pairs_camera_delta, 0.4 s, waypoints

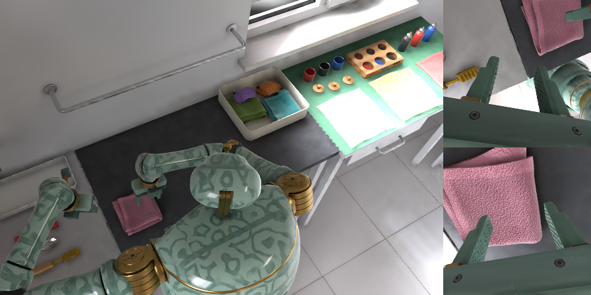R -263 184 1534, -15 60 78, 86 -30 40, 65. L -424 194 1339, 10 33 94, 99 1 -11, 45. Base. Camera 1451, 6 -56 -83

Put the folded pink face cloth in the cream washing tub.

R: position x=-6 y=+18 z=+31 rotation rx=+0.0 ry=-0.1 rz=+0.0 | L: position x=+0 y=+0 z=+0 | base forward=+0 left=+0 turn_left=+0.0
